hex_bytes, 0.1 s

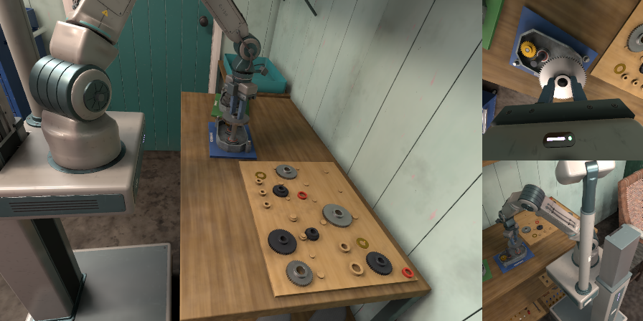R 46 420 842, 0 100 0, 65 0 -76, 31. Base. Camera 1341, 9 59 80, 99 -15 0

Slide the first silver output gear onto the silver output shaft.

80580D824800800800FFF800800800
